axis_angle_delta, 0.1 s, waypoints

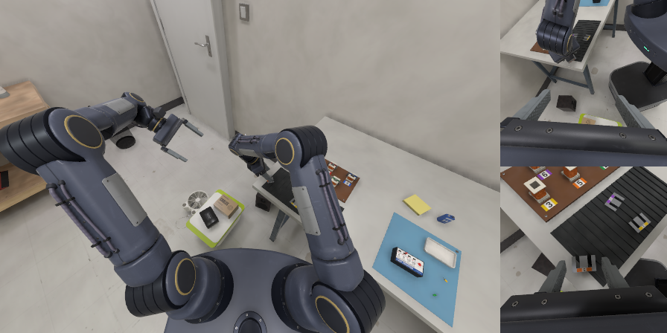R 512 -48 47, 0 -57 -82, -97 -18 12, 59. L 488 261 232, -8 -74 -67, -91 33 -25, 110. Camera 49 7 689, 61 4 -79, 7 -100 0

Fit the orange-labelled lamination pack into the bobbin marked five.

right position: 0.0 -0.1 0.0; rotation: 0.66 -0.15 0.74 0.2
left position: 0.0 0.0 0.0; rotation: 0.59 -0.80 0.10 0.1
